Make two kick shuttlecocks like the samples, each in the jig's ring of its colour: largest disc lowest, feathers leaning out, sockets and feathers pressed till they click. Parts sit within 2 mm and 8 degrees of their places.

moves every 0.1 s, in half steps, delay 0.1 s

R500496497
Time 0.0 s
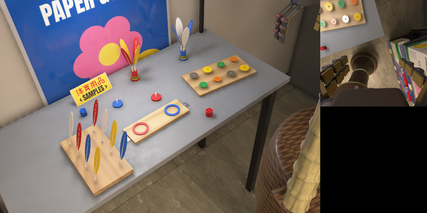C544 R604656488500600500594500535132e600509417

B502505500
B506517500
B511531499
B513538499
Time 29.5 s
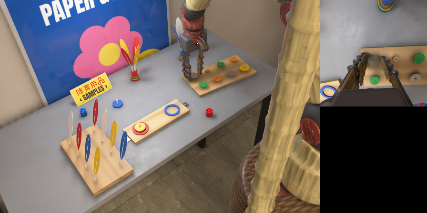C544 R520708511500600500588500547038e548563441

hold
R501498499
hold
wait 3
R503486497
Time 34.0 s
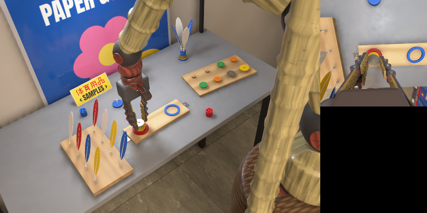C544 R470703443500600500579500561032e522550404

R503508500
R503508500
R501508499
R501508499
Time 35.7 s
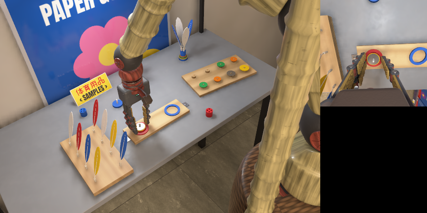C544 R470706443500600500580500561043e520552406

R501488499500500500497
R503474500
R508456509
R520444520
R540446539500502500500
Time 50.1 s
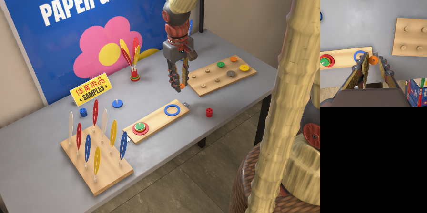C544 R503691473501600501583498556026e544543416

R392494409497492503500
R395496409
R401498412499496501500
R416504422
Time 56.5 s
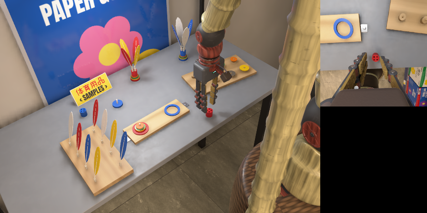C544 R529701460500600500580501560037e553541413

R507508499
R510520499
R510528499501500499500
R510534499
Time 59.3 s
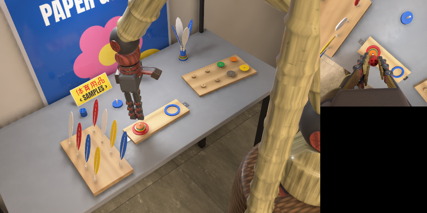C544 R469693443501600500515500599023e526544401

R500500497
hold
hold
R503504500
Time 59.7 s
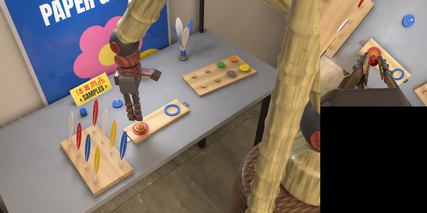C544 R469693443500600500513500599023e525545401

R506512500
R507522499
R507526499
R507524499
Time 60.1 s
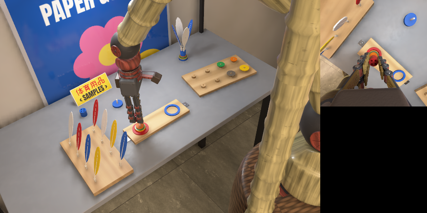C544 R469697443500600500513500599023e524546402

R506516497
R504506499500500500500
hold
hold
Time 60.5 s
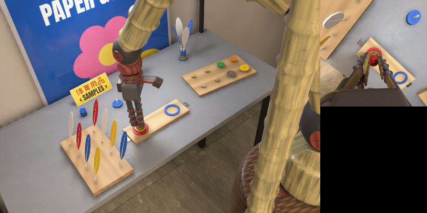C544 R470700443500600500513500599023e523549403

hold
R501498499
R503500497
R503502497
R504504499
R503504500
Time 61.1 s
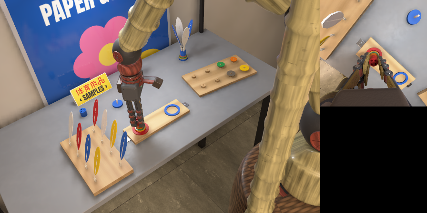C544 R470701443500600500513500599023e523549404

R503504500
R501504499
R503506497
R503508497
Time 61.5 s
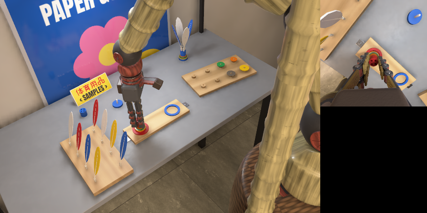C544 R470702443500600500514500599023e522550404

R503510497
R504512499
R504512499
R504514499
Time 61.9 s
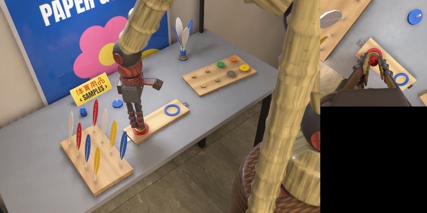C544 R470703443500600500513500599023e522550404

R504516499
R504514499
R504514499
R504518499
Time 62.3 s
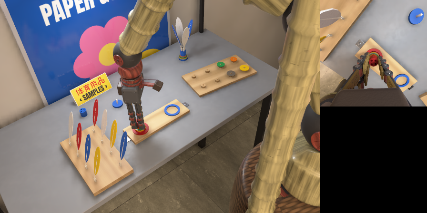C544 R470704443500600500513500599023e521551405

R504520499
R504522499
R504524499
R501498499
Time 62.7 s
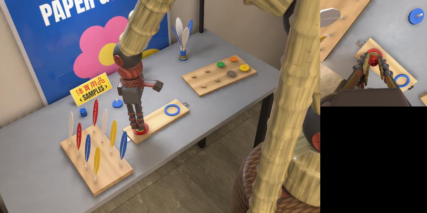C544 R470704443500600500514500599023e521552405

hold
hold
R504498499
hold
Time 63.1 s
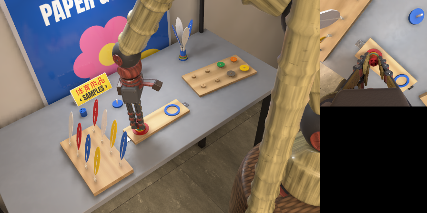C544 R469704443501600499513501599023e521551405

hold
R504496499
hold
hold
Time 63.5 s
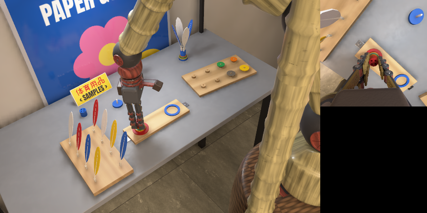C544 R469704443500600500513500599023e521551405

hold
R501496499500500500512
hold
hold
hold
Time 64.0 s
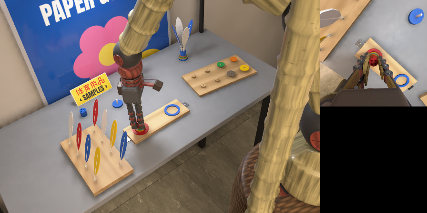C544 R470704443500600500513500599023e522551405

hold
hold
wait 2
R504490499500500500519
R503478497
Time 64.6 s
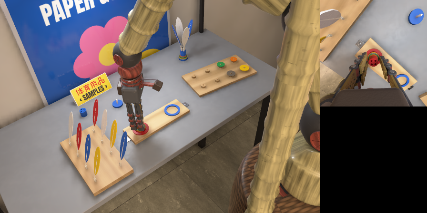C544 R469704443500600500513500599035e522551405

R494460500500504500500
R486448505500510500500
R469448525500522500500
R456456546500534500500
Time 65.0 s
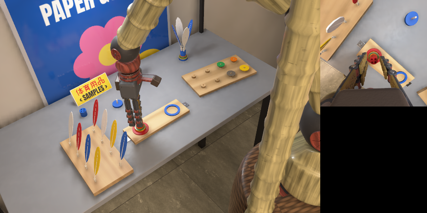C544 R468698444500600500516500599038e523548403

R441474574500548500500
R438492594500558500500
R438512602500564500500
R446522600501562501500
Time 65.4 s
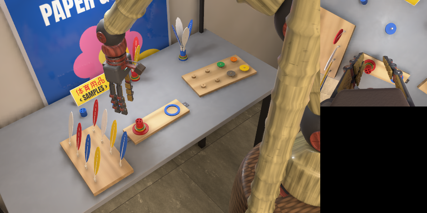C544 R457692457500600499545500589054e519552409

R458530583501554501500
R472532563503544500500
R484528538504528501500
R493520518503516503500
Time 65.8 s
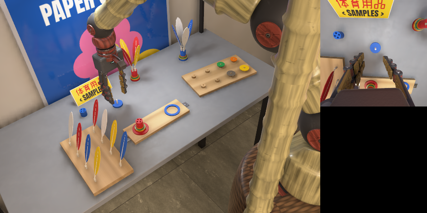C544 R447699474501600499575500566054e512566419

R499508504
R503500500
hold
hold
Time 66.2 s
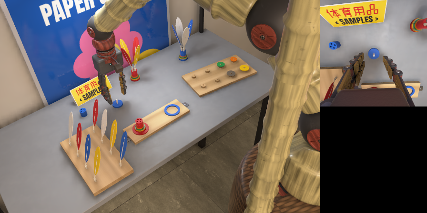C544 R446702477500600500580500560054e511569421

R503502500
R501508501
R500520503
R499528504
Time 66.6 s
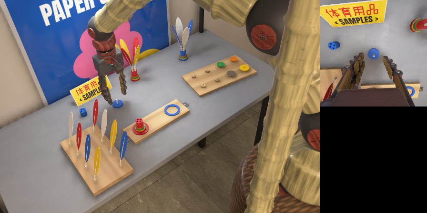C544 R446703477500600500580500560054e511570421

R500534503
R501532501500500500480
R504524499
R504514499
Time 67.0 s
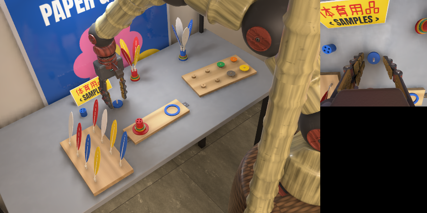C544 R446710478500600500580500560054e509575423

hold
R503500497
hold
hold
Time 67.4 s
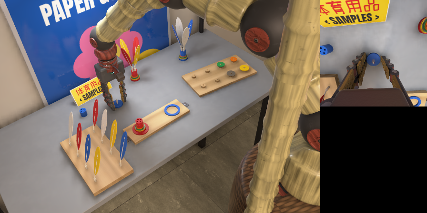C544 R446712478500600500580500560039e508576424

R503486500
R507472499
R520452495
R538440488
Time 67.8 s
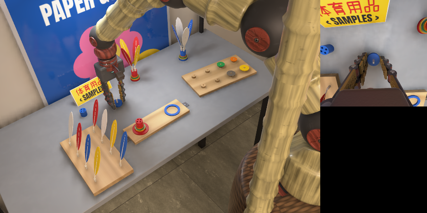C544 R446710478500600500580500560035e509575423

R568440478
R595450472
R619470465500500500500
R631486462
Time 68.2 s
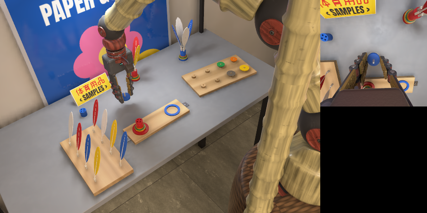C544 R458700475500600500580500560035e517561419

R639500462
R635504466
R616510473
R592514480
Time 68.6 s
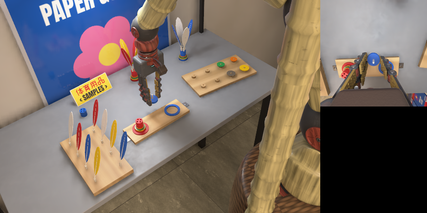C544 R484699468499600500580500561035e531550415

R560516489
R533512493
R514506497
hold
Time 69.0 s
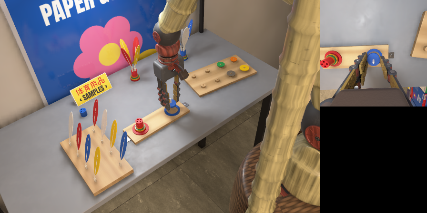C544 R497702465499600500580500560035e537548415

hold
hold
R501502499
R501508499
R501516499
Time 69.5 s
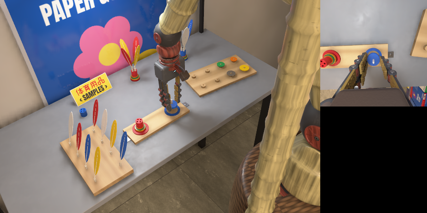C544 R498703465500600500580500560035e537548416

R501520499
R501518499
R501512499
R501506499
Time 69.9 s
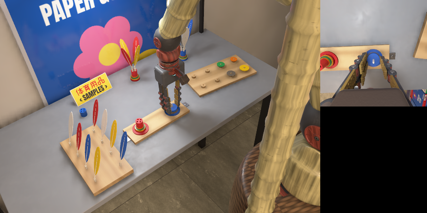C544 R498707465500600500580500560035e535551417

R503502497
hold
hold
R503498500500498500515
hold
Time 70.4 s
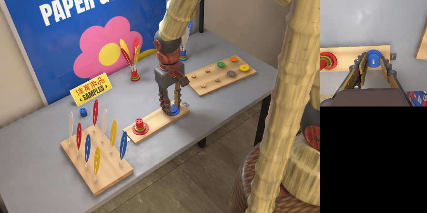C544 R498708465500600500580500560035e535552418

hold
hold
hold
hold
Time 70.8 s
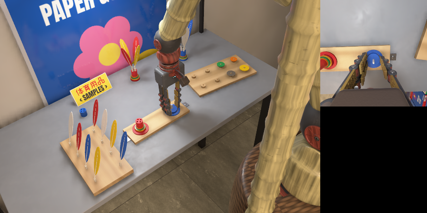C544 R498708465500600500579500561037e535552418

hold
hold
hold
hold
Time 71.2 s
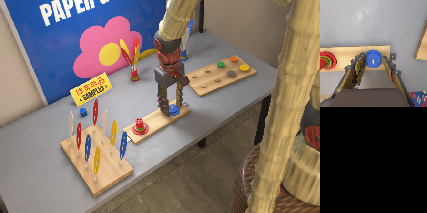C544 R498708465500600500579500561050e535552418

R501486499500500500497
R503474497
R508454503
R521442510500502500500
R542436529
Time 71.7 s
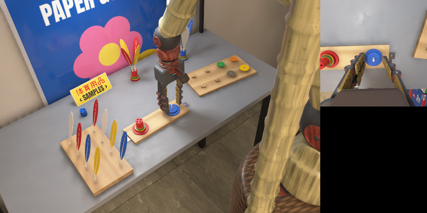C544 R498704465500600500579500561050e536549416

R566446545500504500500
R590464563500506500500
R607482572500506500500
R616496579500506500500
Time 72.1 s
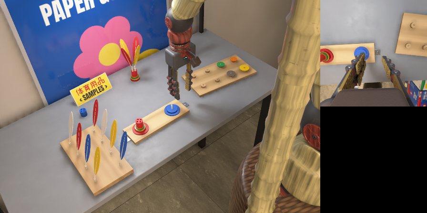C544 R509694473500600500581500559047e546543416

R618500581501508499500
R618502581501508499500
R618502581501508499500
R618504584501508499500
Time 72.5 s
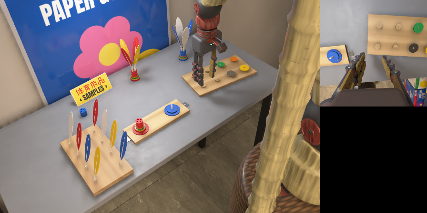C544 R532694489499600500583501555047e557545424

R618504584500508497500
R616504582500508497500
R611504579503506497500
R594508568503506497500
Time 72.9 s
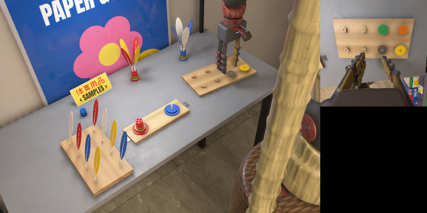C544 R555695506499600499586501550047e568550434

R573512552
R545512535501502499500
R522510520
R507506504501502499500
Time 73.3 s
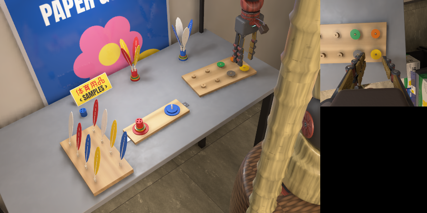C544 R570698517499600500588501548047e576555441

R501500499
hold
hold
hold
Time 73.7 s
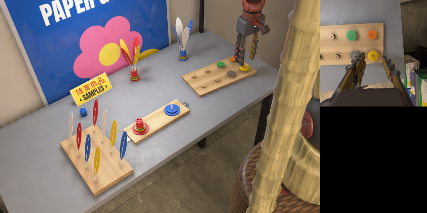C544 R571699518500600500588500547047e576556442

hold
hold
R497498497
hold
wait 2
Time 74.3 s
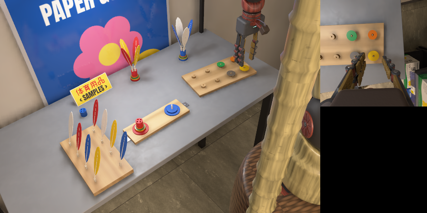C544 R571699518500600500588500547047e576557442

R500500497
R500506497
R500516497
R499524499
R499530499
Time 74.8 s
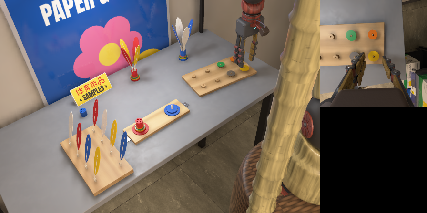C544 R571701518500600500588500547047e576558442

R500528497500500500484
R500522497
R501512499
hold
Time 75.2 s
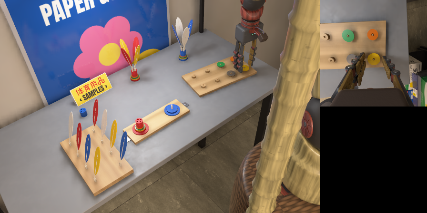C544 R571707518500600499588500547047e576561445

R500498497
hold
hold
hold
